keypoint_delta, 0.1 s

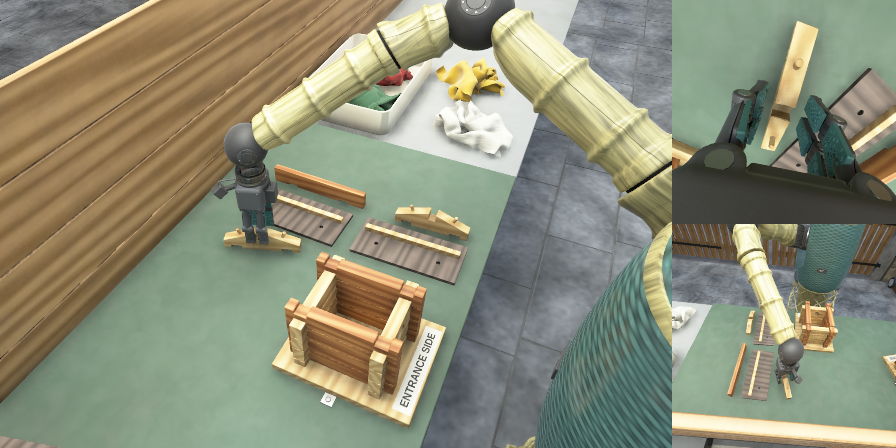R -180 820 820, 0 100 1, 12 -1 99, 47. Base. Camera 880, -1 70 71, 100 1 0

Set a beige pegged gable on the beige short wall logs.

R501520499498501501498501501 B500500500
